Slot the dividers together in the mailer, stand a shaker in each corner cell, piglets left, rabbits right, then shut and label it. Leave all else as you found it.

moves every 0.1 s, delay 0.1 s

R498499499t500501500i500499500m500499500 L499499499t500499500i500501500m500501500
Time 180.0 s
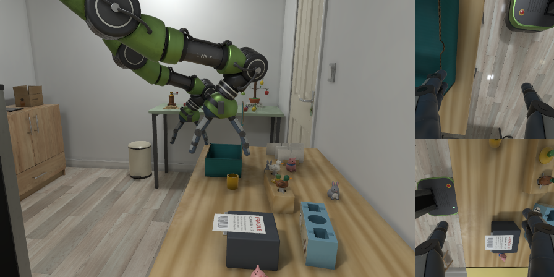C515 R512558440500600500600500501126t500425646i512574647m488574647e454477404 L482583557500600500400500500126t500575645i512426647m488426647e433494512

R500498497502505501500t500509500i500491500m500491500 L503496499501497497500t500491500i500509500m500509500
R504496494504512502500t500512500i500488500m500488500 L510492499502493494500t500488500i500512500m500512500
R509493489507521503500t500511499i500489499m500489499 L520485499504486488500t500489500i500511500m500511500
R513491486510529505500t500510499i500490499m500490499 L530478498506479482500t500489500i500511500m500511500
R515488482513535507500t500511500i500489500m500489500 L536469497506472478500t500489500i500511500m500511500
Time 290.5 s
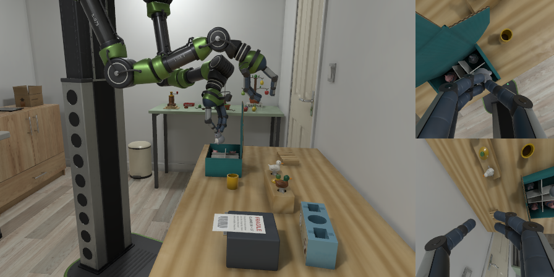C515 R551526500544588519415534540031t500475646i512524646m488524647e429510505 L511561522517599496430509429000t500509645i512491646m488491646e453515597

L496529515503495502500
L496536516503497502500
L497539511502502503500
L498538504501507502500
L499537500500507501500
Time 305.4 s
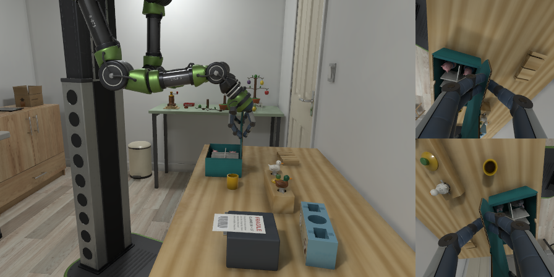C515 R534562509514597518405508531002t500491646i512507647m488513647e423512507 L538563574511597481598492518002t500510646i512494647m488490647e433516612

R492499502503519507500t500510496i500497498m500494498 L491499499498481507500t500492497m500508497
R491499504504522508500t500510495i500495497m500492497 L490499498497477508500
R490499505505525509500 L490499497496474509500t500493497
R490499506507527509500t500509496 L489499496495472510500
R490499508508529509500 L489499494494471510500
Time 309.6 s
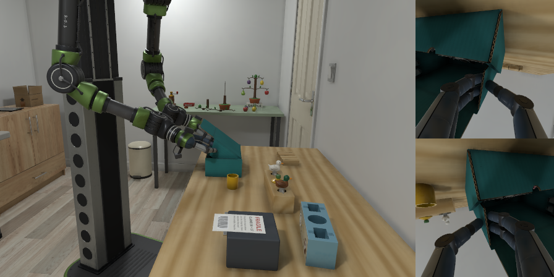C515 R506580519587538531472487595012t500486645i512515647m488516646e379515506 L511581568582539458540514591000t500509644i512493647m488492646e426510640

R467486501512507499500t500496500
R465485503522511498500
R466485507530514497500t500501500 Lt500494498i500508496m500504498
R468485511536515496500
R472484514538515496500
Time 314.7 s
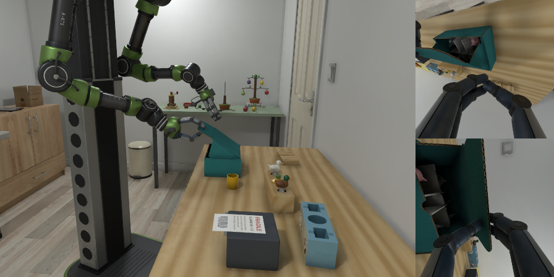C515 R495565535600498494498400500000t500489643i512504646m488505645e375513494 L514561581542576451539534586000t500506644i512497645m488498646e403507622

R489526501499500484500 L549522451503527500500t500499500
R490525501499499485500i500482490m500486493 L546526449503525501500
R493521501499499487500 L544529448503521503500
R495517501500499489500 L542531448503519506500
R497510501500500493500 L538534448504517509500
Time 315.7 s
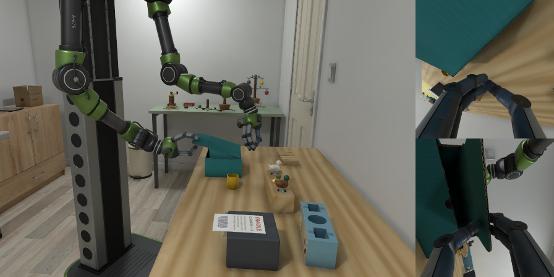C515 R491577535596471495471404502000t500489643i512504646m488505645e385515500 L549585539493584446577539550000t500507645i512497646m488497646e463513598

L490512485503505505500
L486506493
L484502498501501501500
L484500500
L488500501
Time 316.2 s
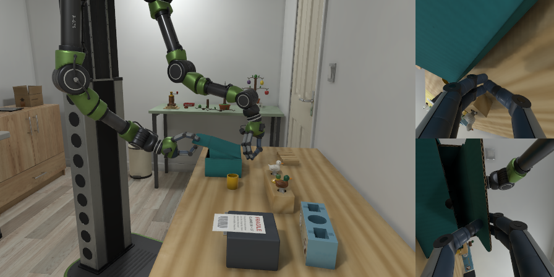C515 R491577536596471494471404502000t500489643i512504646m488505645e385515500 L545591532482585451578542545000t500507645i512497646m488497646e469510593

hold
hold
Lt500498499
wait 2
R500497499499500495500
R501493499499500490500
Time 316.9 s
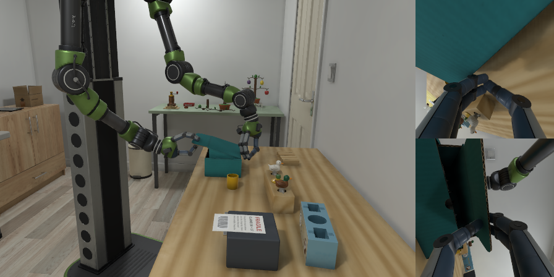C515 R490577536596471495471404502000t500489643i512504646m488505645e385515500 L543591532482585451579542545000t500507645i512498646m488497646e467511593

R503488499499500486500
R506484500499499485500
R510482500499500485500t500517492i500481489m500486493
R512481500499500487500
R514482500500500489500
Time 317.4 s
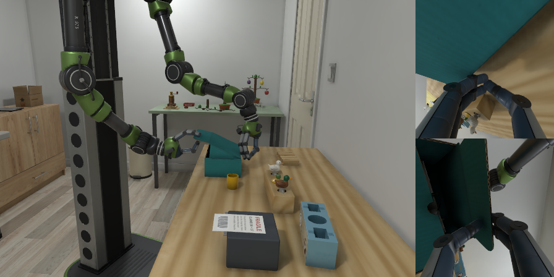C515 R492572535589456495456410503000t500490643i512506646m488506646e390516504 L543591532482585451578542545000t500506645i512497646m488497646e467511593

R514485499500500491500t500516493i500478488m500484492
R513489499499500493500
R511494500499500495500
R507502500500500499500
R505509500500500502500
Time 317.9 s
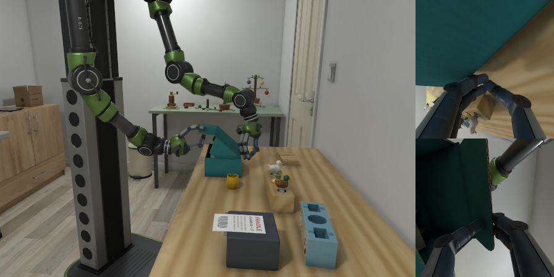C515 R497567535584445496445416503000t500490643i512506646m488507646e395516508 L543591532482585451578542545000t500507645i512498646m488497646e467511593

R503515500500500505500
R503517500500500506500t500513494i500478487m500483491
R504518500501500507500
R506516500501500508500t500511496i500484492m500488495
R507515500501501510500t500504498i500495498m500497499
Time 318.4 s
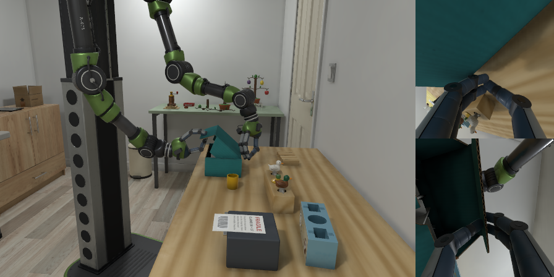C515 R499572535586450496450414502000t500491643i512505645m488505645e397516510 L543591532482585451579542545000t500507645i512498646m488497646e467511593

R507513500500501512500t500501499i500502501m500502501
R505511500500501515500t500500499i500503501m500503501
R504509499501500519500t500499499i500504501m500504501
R502506500502500522500t500497499i500503500m500504500
R500504500502499524500t500486501i500515500m500515500
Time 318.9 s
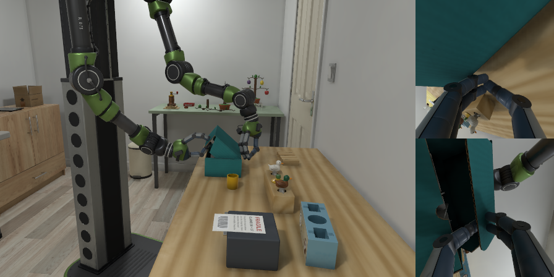C515 R501578535594466494466406503005t500488644i512510647m488510646e394516507 L543591532482585451578542545000t500507645i512498646m488497646e467511593

R499503501502499524500t500474501i500525499m500525499
R499502501502499525500t500477501i500527498m500528498
R498503502503500526500t500480500i500522497m500522497
R497504502503500527500t500483501i500513498m500514498
R495505502503499527500t500483501m500506499
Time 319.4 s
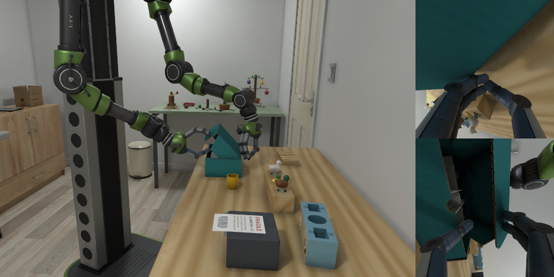C515 R501579534600499493499400501052t500470644i512540645m488540645e383515501 L542591532482585451579542545000t500507645i512499646m488497646e467511593

R493505502502499528500t500500501i500496501m500496501
R490503503502499527500t500504500i500491502m500491502
R487500503502499527500i500490502m500490502
R483491503503499524500t500502500
R477483504503499521500t500501500i500493501m500493501
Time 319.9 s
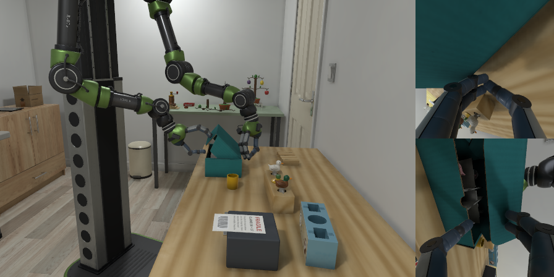C515 R499580534593536494536407499053t500471644i512542646m488541646e381515501 L543591532482585451578542545000t500507645i512498646m488497646e467511593

R476475504502499516500t500493501i500494501m500495501
R479468503501500512500i500494500m500495500
R486464502i500496500m500496500
R493463502500500504500i500499500m500499500
R499469501
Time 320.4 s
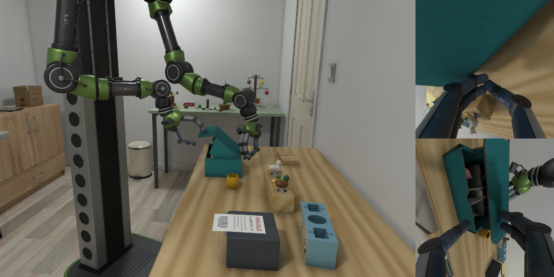C515 R490571535583556495556417497050t500466645i512533646m488534646e377514499 L543591532482585451578542545000t500507645i512498646m488497646e467511593

R503477501i500501500
R503487500
hold
R500498500
hold
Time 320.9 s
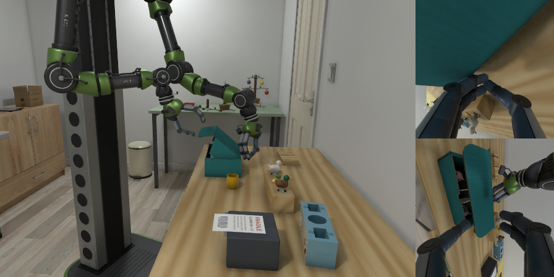C515 R491562535582558495558418497051t500465645i512534646m488533647e378514500 L543591532482585451578542545000t500507645i512497646m488497646e467511593

hold
R498488500
R499479500
R508479499
R518489499
R526498499
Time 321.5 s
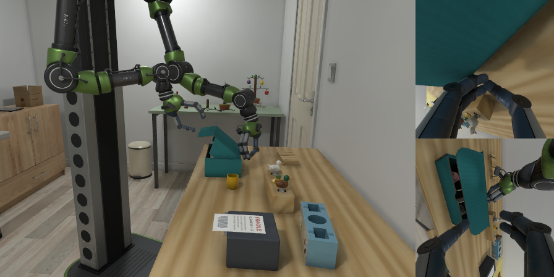C515 R491557535582557495557418497051t500465645i512534646m488533647e378514500 L542591532482585451578542545000t500507645i512498646m488497646e467511594

R528504499
R521511499
R512517499
R506520499
R505520500
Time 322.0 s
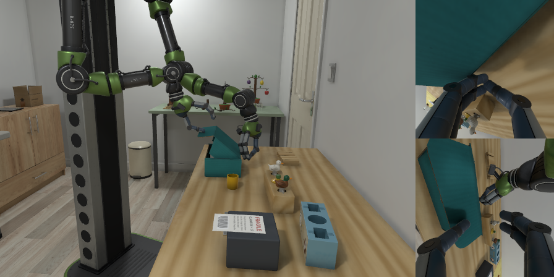C515 R501559534582558495557418497051t500465645i512534646m488533647e386516504 L543591532482585451578542545000t500507645i512497646m488497646e467511594

R508519499
R510518499
R512515499
R512512499t500498501
R511508499
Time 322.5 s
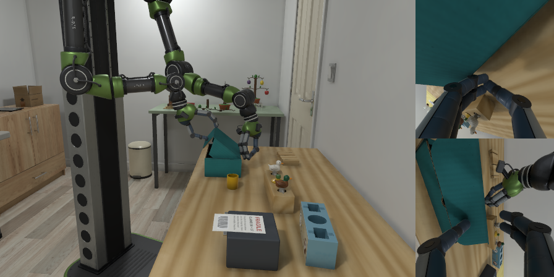C515 R505567534582558495558418497051t500466645i512534646m488533647e389516506 L542591532482585451579542545000t500507645i512498646m488497646e467511593

R509505500
hold
hold
R501500500
hold
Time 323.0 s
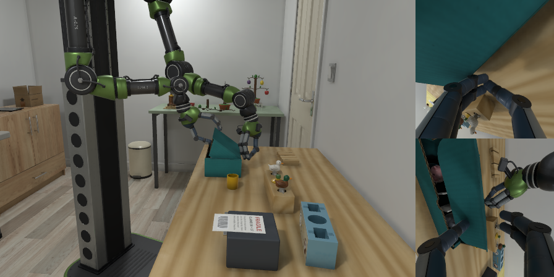C515 R508569534581558495558418497052t500464646i512534646m488533647e391516507 L542591532482585451579542545000t500507645i512498646m488497646e467511593

hold
R500501500501500504500t500508500i500492500m500492500
R501503500501500510500t500512500i500488500m500488500
R502503500501500517500t500503500i500499500m500499500
R504503500501500522500t500508498i500495499m500495499
R505503500502500525500t500516495i500489497m500488497
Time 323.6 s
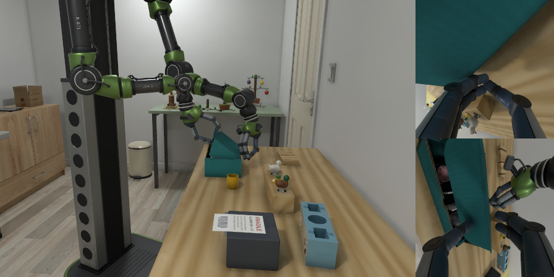C515 R508571534573568496568427496038t500472646i512527647m488527647e395516508 L542591532482585451579542545000t500507645i512498646m488497646e467511593

R504503500502500525500t500519494i500485496m500485496
R503502500502500522500t500509497i500493498m500493498
R501503500501500518500t500503500i500498500m500497500
R498505500500500509500t500499502i500502502m500501502
R496508501500500501500t500500501
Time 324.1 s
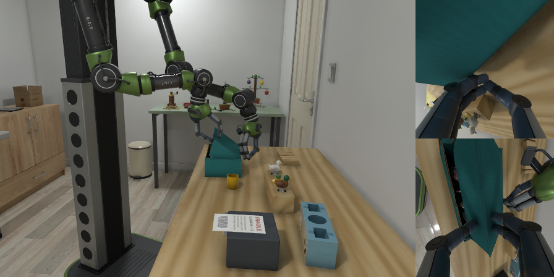C515 R508572534549587497587451495021t500480643i512518644m488518644e412515513 L543591532482585451579542545000t500507645i512498646m488497646e467511594

R494510501500500495500m500501501
R494510501500500492500
R495510500499500490500i500499500
R495510500499500490500
R495509500499500490500
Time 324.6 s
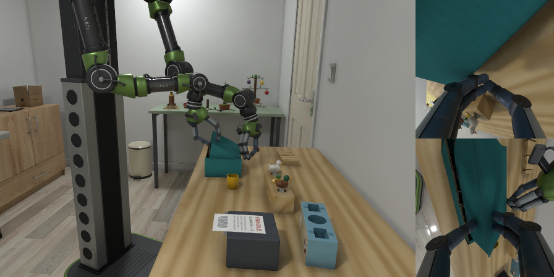C515 R506576534555584497583445495024t500479644i512520646m488520646e408515512 L542591532482585451579542545000t500507645i512498646m488497646e467511594

R495509501500500491500
R496506501500500493500
hold
Rt500501500i500500499
R500500500
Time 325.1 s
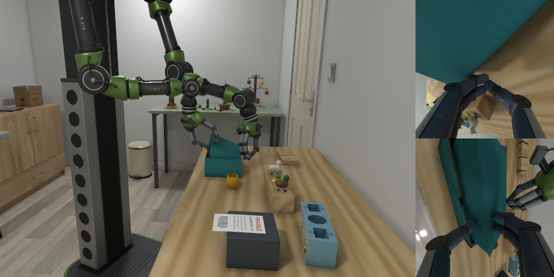C515 R505579534563578496578437495025t500479644i512521646m488521646e402516510 L542591532482585451578542545000t500507645i512498646m488497646e467511594

hold
Rt500502500i500499500m500498499
R499501500500500502500t500501500m500499500
R498502500500499505500t500500499i500500501m500500501
R497503500501499509500t500498500i500502500m500502500
R496502500501499511500t500497500i500503500m500503500
R496501500501500512500t500496501i500504500m500504500
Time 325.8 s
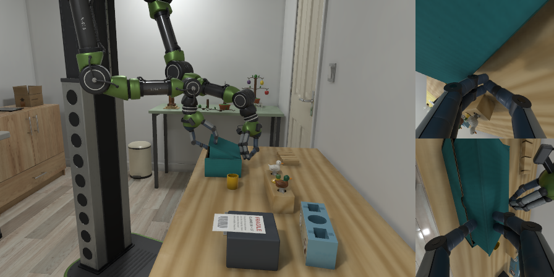C515 R504579534559581497581441496027t500478644i512522646m488522647e403516511 L542591532482585451578542545000t500507645i512498646m488497646e467511594

R495501500501500512500t500492501i500509500m500509500
R495501500500500510500t500484501i500519500m500519500
R495502500i500520500m500519499
R495502501500500503500t500490500i500511500m500512499
R495502501t500496500i500501500m500502500
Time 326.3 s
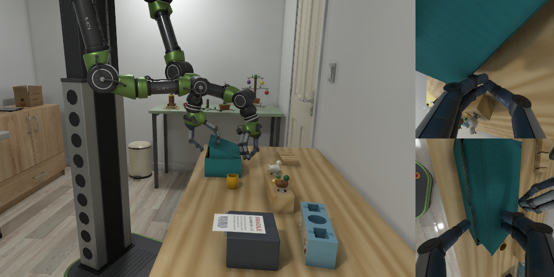C515 R503580534546589498589454496058t500463645i512539646m488539646e409515512 L543591532482585451578542545000t500507645i512498646m488497646e467511594

R494502501
R494502500m500497500
R495502500m500498500
R495503500
hold
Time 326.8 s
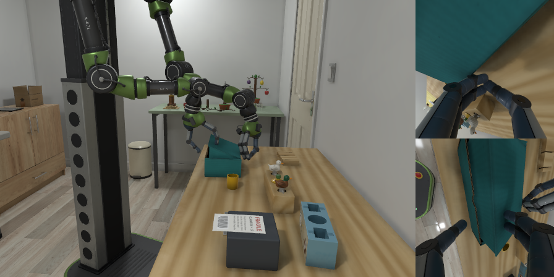C515 R501581534546589498589454496064t500460645i512541646m488541646e408515512 L542591532482585451578542545000t500507645i512497646m488497646e467511594

R496503500500500499500
R495505500500500497500i500497501m500497501
R494511500500500496500
R493516500499500495500m500496500
R494519500499500495500i500495500m500495500
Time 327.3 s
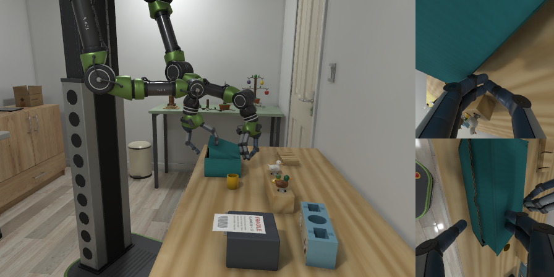C515 R500583534548588498587452496066t500460645i512542647m488542647e406516511 L542591532482585451579542545000t500506645i512497646m488497646e467511594

R494518500500500495500
R495517500500500496500
R496515500500500497500i500496500m500496500
R498512500
R498509500
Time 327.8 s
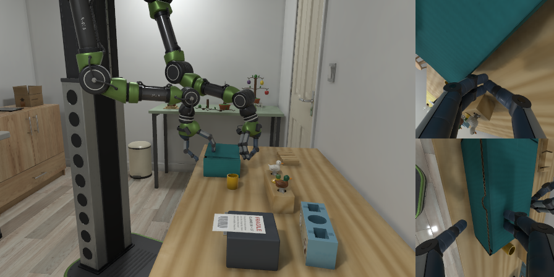C515 R498590534554584497584446496064t500460645i512541647m488540647e402516510 L542591532482585451579542545000t500506645i512497646m488497646e467511594

Ri500496499
Rm500497499
hold
hold
R499489500 L502489500
R499478499t500504500i500498500m500498500 L505478500499499501500
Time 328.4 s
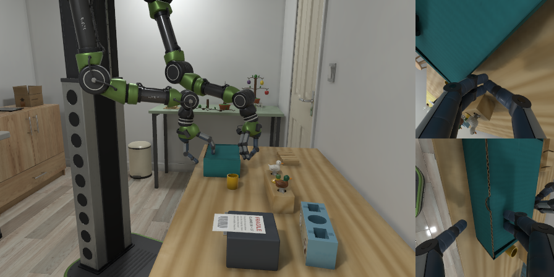C515 R498592534555584497583445496063t500460645i512540646m488540646e402516510 L542591532482585451579542545000t500506645i512497646m488497646e467511594

R500465493t500512500i500501500m500501500 L508469500497492503500
R499462483500501500500t500512500 L509468501493484505500
R499470464499503499500t500512500 L508477502490475508500
R499483446498505498500t500502500i500499500m500499500 L506487504488469510500
R500495433498506497500t500504499i500492500m500492500 L505494505486465512500
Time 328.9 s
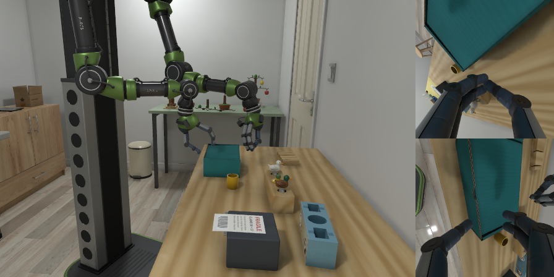C515 R498581529554584497584445495050t500472645i512539646m488539646e399516509 L546581532486581443569549553000t500506645i512497646m488497646e466512595

R500500427498507496500t500503500i500497500m500497500 L505498505486464512500
R501502425497507495500t500504500i500490500m500490500 L504499505486464513500
R501502425496507494500t500504500i500488500m500488500 L504498505486464513500
R501502425496506493500t500503500i500488500m500488500 L503498505487464514500
R501502425496506492500i500499500m500499500 L503499506487464514500
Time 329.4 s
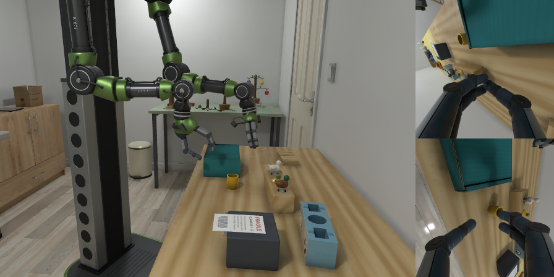C515 R499580499558581490580441489035t500477645i512529646m488529646e395516508 L549579534507567426526570566000t500506645i512497646m488497646e463513599

R501503425495506492500t500512496i500494498m500494498 L503498506487464515500
R502502425495506491500t500500501i500497500m500497500 L503499506488464515500
R502502425494505491500t500498501 L503498507488464516500
R501502424494505491500t500496502i500501501m500501501 L503498508489465517500
R501501424493505491500t500507498i500495499m500495499 L502498509489465517500
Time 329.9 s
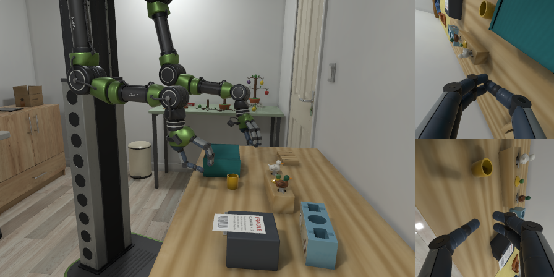C515 R501581468566572481571431487024t500481645i512522646m488522646e397516508 L551579536534558426476582553000t500506645i512497646m488497646e458514602

R501500425493505491500t500499500i500498500m500498500 L502497509489465517500
R500500425493504491500 L500498510489465518500
R499499425493504491500 L499498511490465519500
R499498425493503491500 L497498511490466520500
R498498425493503492500 L496498511490466521500
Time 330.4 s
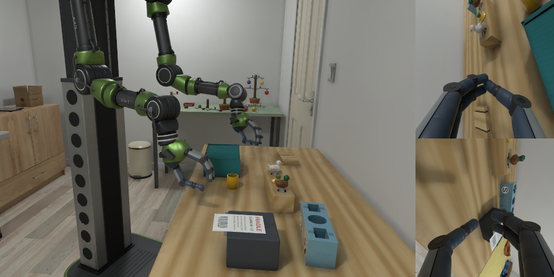C515 R502581436574561471561421489023t500480645i512520646m488520646e404516502 L552578540555558440437576516000t500506645i512497646m488497646e454515603

R498497428492503492500 L495497512491467521500
R497497433493503493500 L494497512491467522500
R497497446494503495500 L492497513492467522500
R497497461495502496500 L491496513492467523500
R498497478 L490495514492468524500
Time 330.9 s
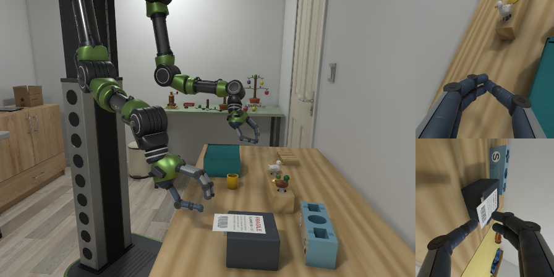C515 R501580406579549463551414495023t500479645i512520646m488520646e412512489 L550577545560570460420552471000t500506645i512497646m488497646e452516605

L489493514492468524500
L488493514492469525500
L486492513493469526500
L485492513493469526500
L483491513493470527500
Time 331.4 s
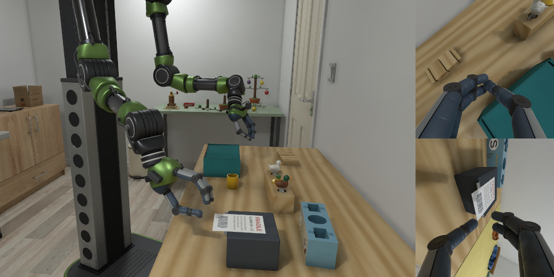C515 R501580400579547461550413497023t500479645i512520646m488520646e414511485 L546575551546586477430519431000t500506645i512497646m488497646e451516605

L482491513493470527500
L481490513494471528500
L481489513494472528500
L481489513495473527500
L484490511496478523500
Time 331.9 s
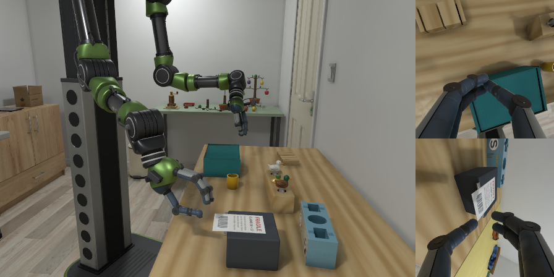C515 R501580400579547461550413497023t500479645i512520646m488520646e414511485 L538572556518597482465489407000t500506645i512497646m488497646e450516606

L487492508497483518500
L492495505498490511500
hold
hold
hold
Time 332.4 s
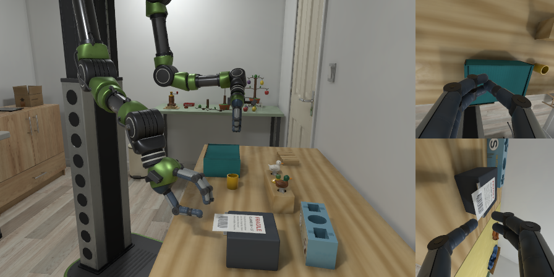C515 R501580400579547461550413497023t500479645i512520646m488520646e414511485 L532569559499598479491479403000t500506645i512497646m488497646e450516607

L499500501
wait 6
R503510501
R507519501500501500500
R512523500
R516519499t500503500i500497500m500497500 L500499501
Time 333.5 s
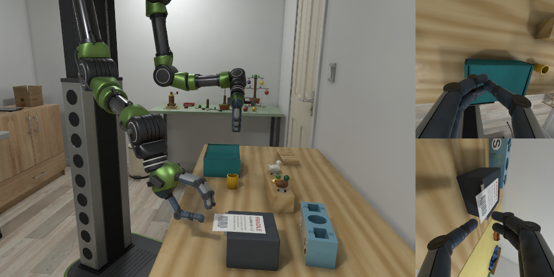C515 R503584400579547460550413497023t500479645i512520646m488520646e415511484 L532569559499598479492479403000t500506645i512497646m488497646e450516607

R518513499t500504500i500496500m500496500
R518507499t500504500i500496500
R513503500t500504500i500496500m500496500
Rt500504500i500496500m500496500
Rt500504500i500496500m500496500
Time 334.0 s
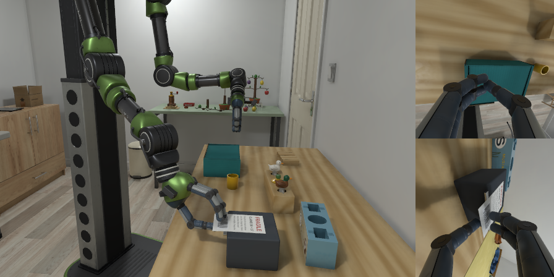C515 R510589399579547460550413497014t500484645i512515646m488515646e422507478 L533569559499598479492479403000t500506645i512497646m488497646e450516607

Rt500504500i500496500m500496500
Rt500504500i500496500m500496500
Rt500504500i500496500m500496500 L499500501
Rt500504500i500496500m500496500
Rt500499500i500501500m500496500
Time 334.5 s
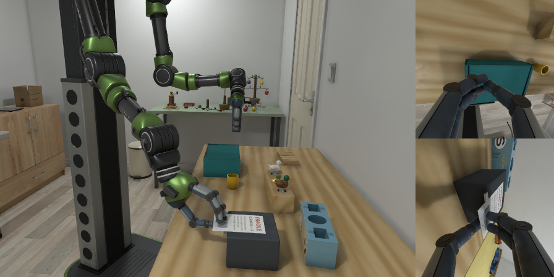C515 R510589400579547460550413496003t500490645i512511647m488510646e423507478 L532569559499598479492479403000t500506645i512497646m488497646e450516607

Rt500499500i500501500m500496500
Rt500501499i500499499m500501500
Rt500505498i500495499m500499499
Rt500508497i500493498m500497498
R497495501t500505498i500495498m500498499 L500499501
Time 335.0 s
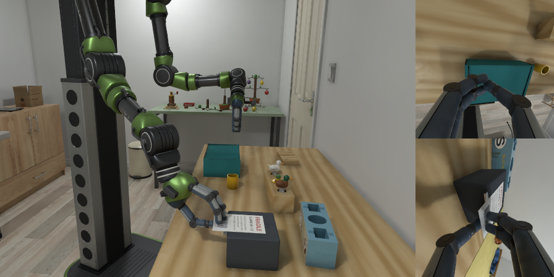C515 R510589400579547460550413496001t500491645i512511647m488507646e423507478 L532569559499598479492479403000t500506645i512497646m488497646e450516607

R493488501t500505498i500494498m500497499 L502499501
R489481502t500505498 L504499501
R485476502t500506498m500495498
R485473502t500504499i500497499m500496498
R486473502t500503499
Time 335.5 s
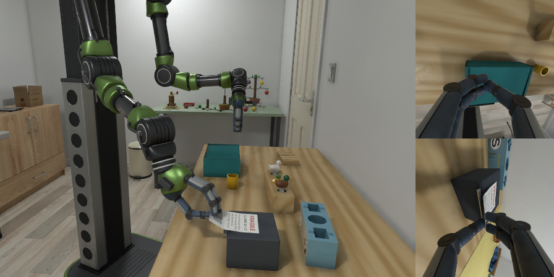C515 R507583400579547460550413496000t500494644i512508646m488507646e419509482 L534569560499598479492479403000t500506645i512497646m488497646e451516607

R486474502
R487474502
R487474501
R486474502
R488474505
